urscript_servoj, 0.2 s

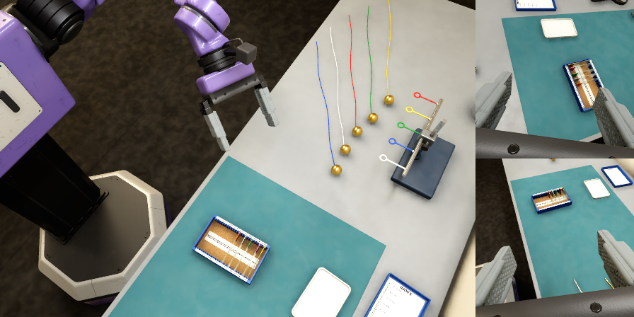R joints 141 84 51 114 122 68 -81, 478 -233 1066, 27 79 -54, 96 -22 16, 94. L joints 146 85 43 128 71 55 8, 522 262 1018, 67 -36 -65, -42 -91 7, 94. Torso joints 679. Camera 720 -37 1603, -28 37 -89, 84 55 -3
servoj([2.4631, 1.4678, 0.8864, 1.9888, 2.1316, 1.1858, -1.4168]) # right
rq_move(0) # right
servoj([2.5565, 1.4841, 0.7560, 2.2267, 1.2425, 0.9641, 0.1437]) # left
rq_move(0) # left
set_torso([0.679])

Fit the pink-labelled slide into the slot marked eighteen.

servoj([2.4627, 1.4676, 0.8863, 1.9881, 2.1328, 1.1861, -1.4181]) # right
servoj([2.3894, 1.1186, 0.7661, 2.1738, 0.9748, 0.8312, 0.7520]) # left
